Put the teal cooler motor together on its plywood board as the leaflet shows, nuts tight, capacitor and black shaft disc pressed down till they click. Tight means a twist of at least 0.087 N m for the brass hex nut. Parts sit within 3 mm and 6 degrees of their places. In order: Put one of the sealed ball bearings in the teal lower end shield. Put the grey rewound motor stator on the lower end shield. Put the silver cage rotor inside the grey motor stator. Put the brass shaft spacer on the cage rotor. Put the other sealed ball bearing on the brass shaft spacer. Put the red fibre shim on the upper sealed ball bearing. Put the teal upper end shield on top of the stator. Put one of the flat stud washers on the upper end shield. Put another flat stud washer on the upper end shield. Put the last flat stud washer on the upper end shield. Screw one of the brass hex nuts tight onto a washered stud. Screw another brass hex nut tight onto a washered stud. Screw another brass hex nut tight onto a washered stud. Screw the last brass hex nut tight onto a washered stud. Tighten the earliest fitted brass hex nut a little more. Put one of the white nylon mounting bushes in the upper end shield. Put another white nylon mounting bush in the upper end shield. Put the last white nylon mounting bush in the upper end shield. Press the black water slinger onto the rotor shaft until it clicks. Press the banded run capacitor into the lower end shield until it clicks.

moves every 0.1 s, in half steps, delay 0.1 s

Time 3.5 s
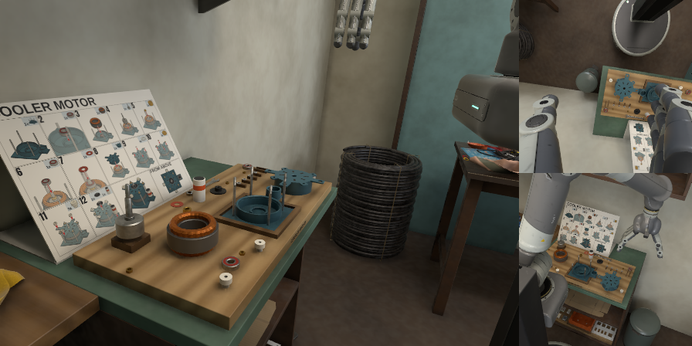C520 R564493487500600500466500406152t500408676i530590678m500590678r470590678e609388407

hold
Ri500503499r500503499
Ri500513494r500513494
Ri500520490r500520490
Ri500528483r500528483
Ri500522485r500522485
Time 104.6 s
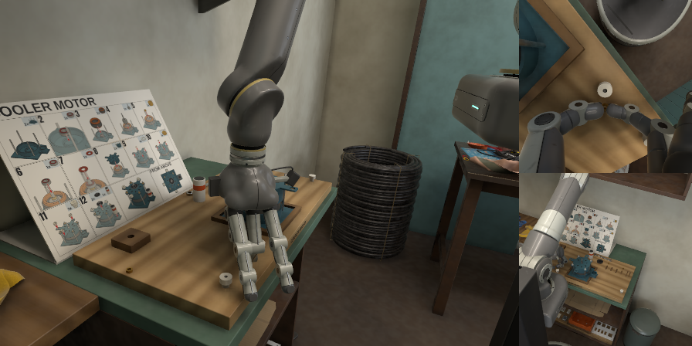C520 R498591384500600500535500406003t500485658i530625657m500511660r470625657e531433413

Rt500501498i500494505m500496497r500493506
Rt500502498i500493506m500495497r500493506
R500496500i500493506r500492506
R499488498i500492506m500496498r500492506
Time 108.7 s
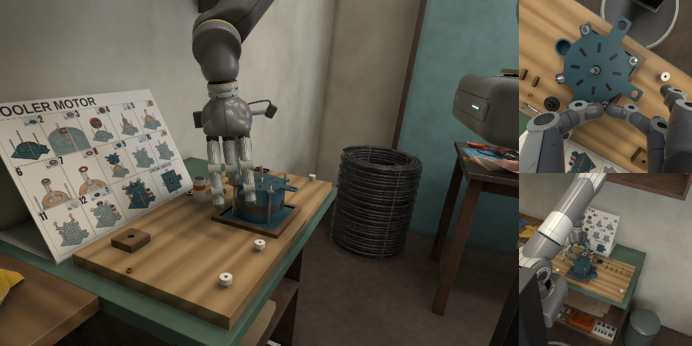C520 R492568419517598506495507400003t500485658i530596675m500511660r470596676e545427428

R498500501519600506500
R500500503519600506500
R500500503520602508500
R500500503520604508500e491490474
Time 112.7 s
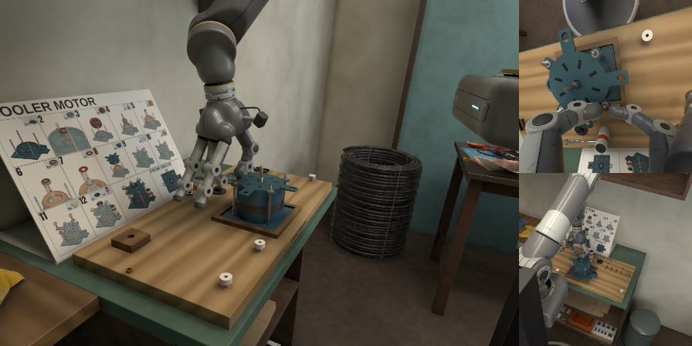C520 R492569419518598506445515418008t500484657i530624657m500515660r470625657e542426423

R500500500483402493500
R500500500483402493500
R500500500483406493500
R501500502488438497500
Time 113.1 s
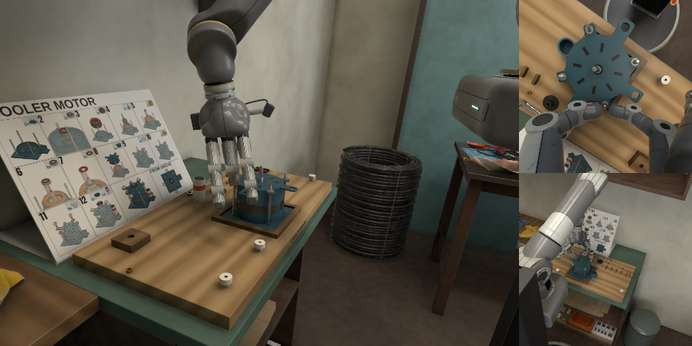C520 R491568420518598506517503402008t500484657i530624657m500515660r470624658e545428430

R500500500494476499500
hold
hold
Rt500502501m500497500
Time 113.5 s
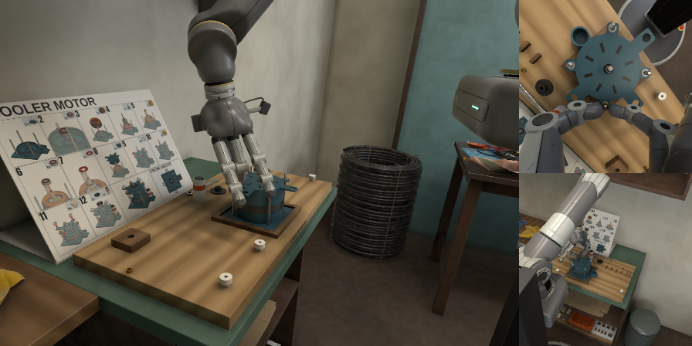C520 R491569420518598506537499407008t500484657i530624657m500515660r470624658e546430432

R500500500503502500500t500505501m500495500
R500500500503512500500t500505500m500495500
R502500499506528501500t500505500m500495500
R502502499511558505500t500501498m500497498e484478457
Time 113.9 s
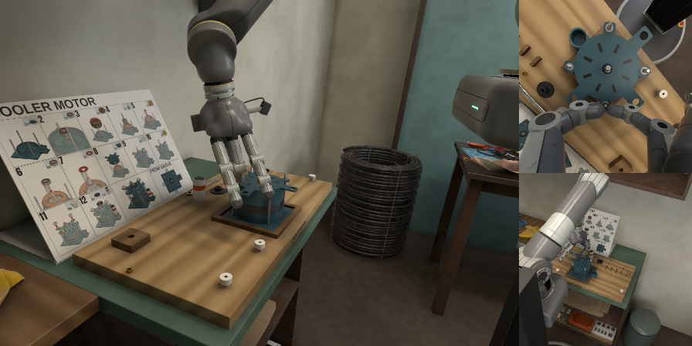C520 R491568420518598506530501405003t500486659i530624657m500512661r470624658e545429431

R502502499516588506500t500504496i500495504m500492495r500498502e477472440
R500502500519602506500t500507494i500493506m500487492r500494505
R500500500519604506500t500509494i500492506r500490508
R501500502520604508500i500492506m500487493r500491507
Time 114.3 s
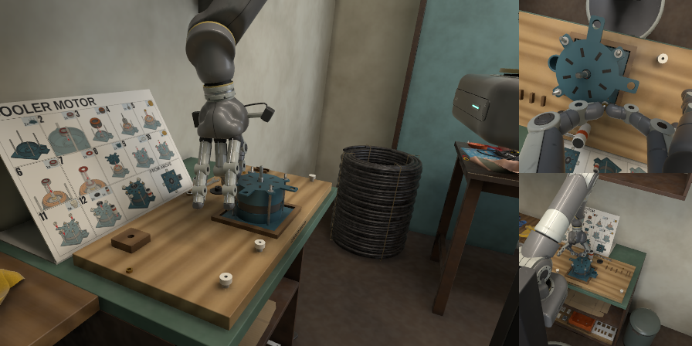C520 R491569420518598506464513407002t500485658i530619661m500511660r470620661e542425422

R501500502520602508500i500492506r500492506
R501500502519604506500i500492505r500492505
R501500502519606506500i500492505r500492505
R501500502520608508500i500492505r500493504
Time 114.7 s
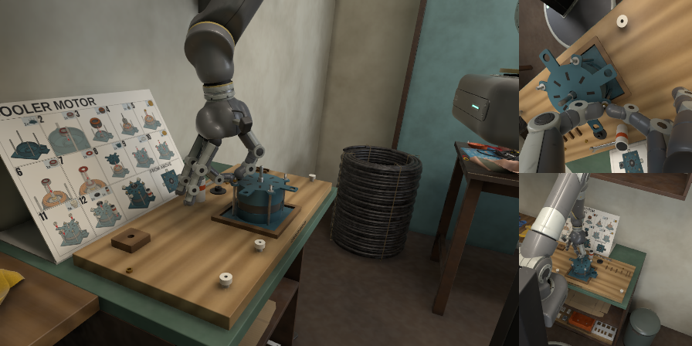C520 R491569420519598506409520464002t500485659i530609668m500511660r470609669e539423414

R501500502520608508500i500492505r500492504
R501500502520608508500i500492504r500493504
R501500502522608507500i500491504r500494503
R502500499522608507500i500493503r500495503
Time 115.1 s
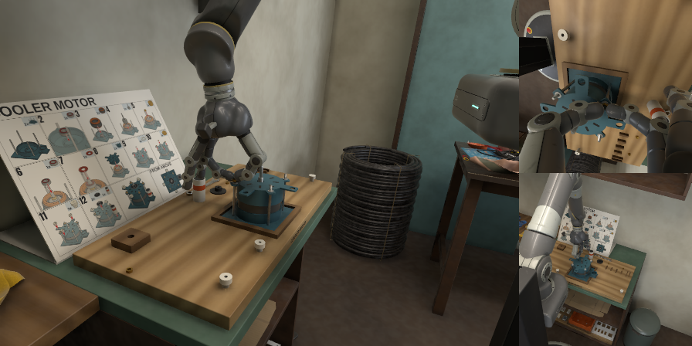C520 R491569420518598506412514546002t500485658i530600674m500511660r470600674e536421406

R502500499520608508500
R501500502520606508500
R501500502520606508500
R500502500522608507500e488504459
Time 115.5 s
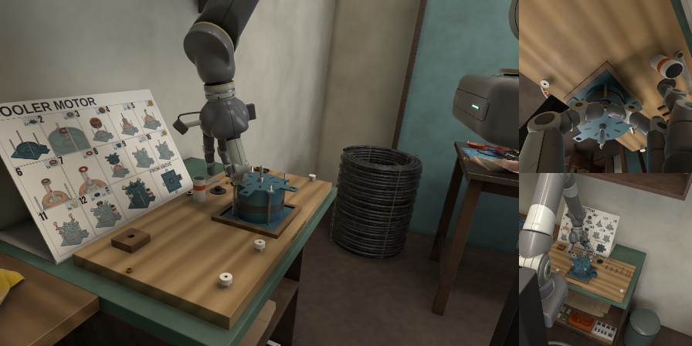C520 R491569420518598506475499597002t500486658i530595676m500511661r470596676e534421396

R500502500522608507500
R501502502520608508500
R501502502520608508500
R501502502521606505500
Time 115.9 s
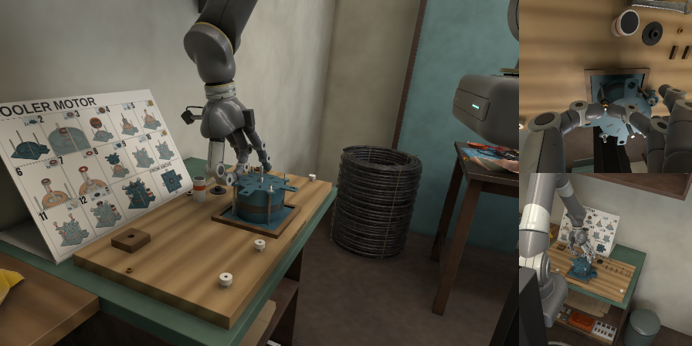C520 R492569420518598506556485582002t500486658i530595676m500512661r470596676e531422386

R503502500521606505500
R502502499515574504500
R501500502507530503500
R501500502
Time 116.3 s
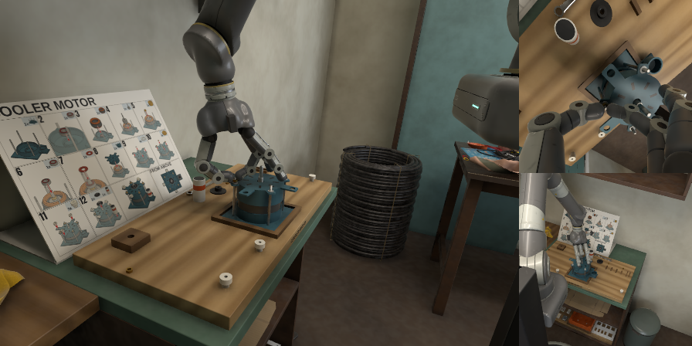C520 R492569420518598506594481530002t500486658i530595676m500512661r470596676e529425376

hold
Rt500507496m500487492r500501499
R501502502500496500500t500503499m500494497
R501502502499494498500t500499500m500501500r500500501
R501502502496480498500t500498500m500502500r500500501
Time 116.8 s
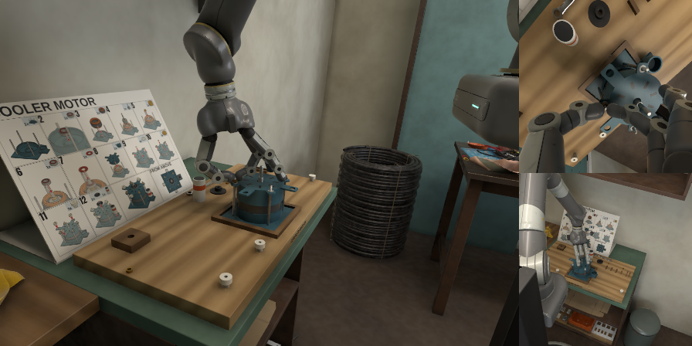C520 R492569420518598507594481530002t500486658i530595676m500512661r470597676e529425376

R500502500493460497500t500497500m500503500
R500500500488434497500
R500500500483408493500t500499500i500505498m500502500r500504497
R500500500480396492500i500515492r500514491
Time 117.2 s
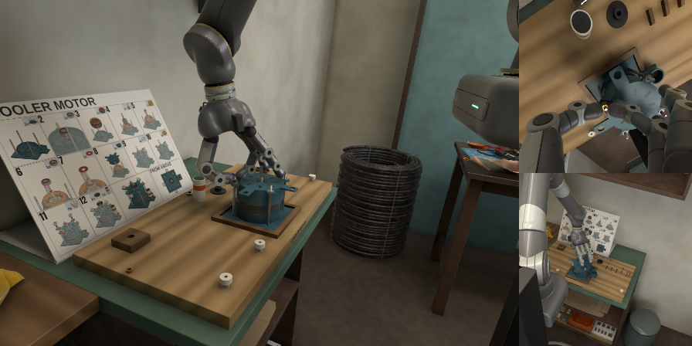C520 R492569420518598507580481557007t500483658i530595676m500514661r470597677e530424380

R498500501480394492500i500517491m500500499e515488556
R500498500480394492500i500516490r500519487
R498498501478394493500i500514490r500515489
R499500498478394493500i500512491r500512490
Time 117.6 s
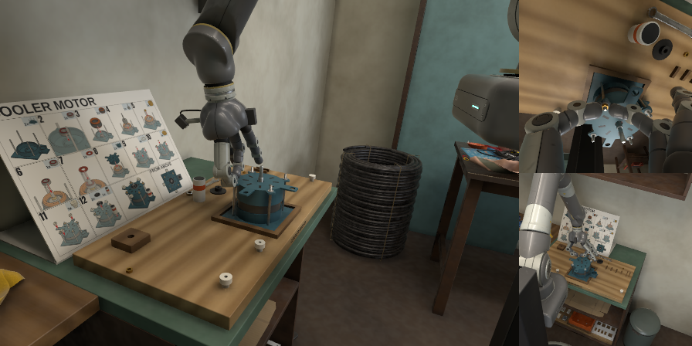C520 R492569420519598507511491599008t500483658i530611667m500515660r470611667e532422391

R500500500480394492500i500509493r500507494
R500500500480394492500i500505496
R500500500480394492500
R500500500480396492500
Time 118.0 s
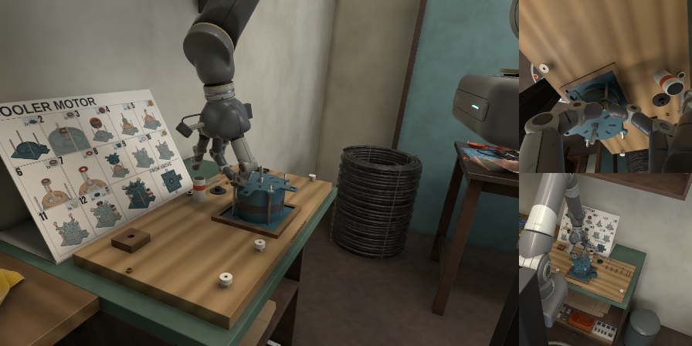C520 R491569420518598507435507575008t500483658i530623658m500514660r470624657e535421400

R500500500480396492500
R500500500480394492500
R502500499480394492500
R502500499478394493500
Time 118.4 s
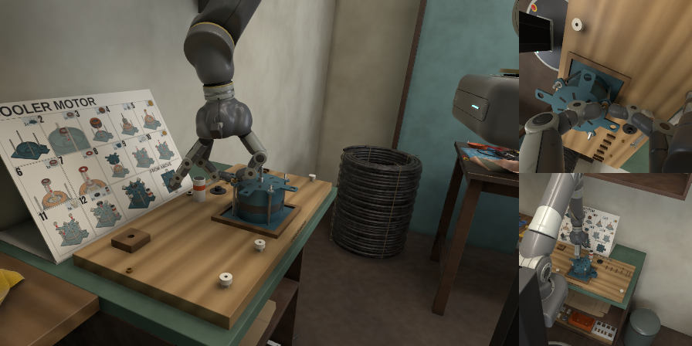C520 R491569420519598507402518503008t500483658i530624657m500514660r470624657e537422409

R500502500478394493500
R500502500480394492500
R500500500481394494500
R502498499481396494500
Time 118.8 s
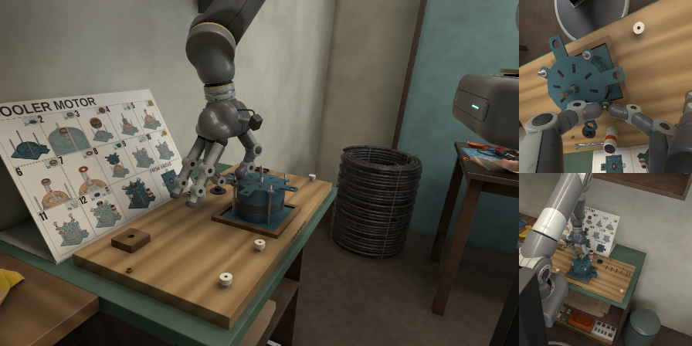C520 R491569420518598506433517427008t500483658i530624657m500514660r470624657e540424417

R502500499483398493500e513514535
R500500500483398493500
R500500500480400492500
R500500500480402492500
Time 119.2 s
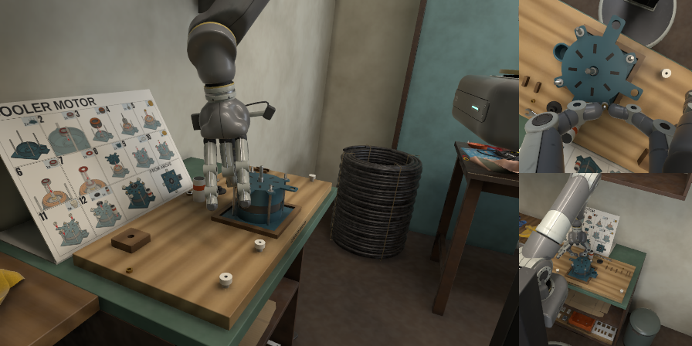C520 R492569420518598507507506400008t500483658i530624657m500514660r470624657e543426424

R501502502481402494500e512516533
R501500502485418496500
R500500500493458497500
hold
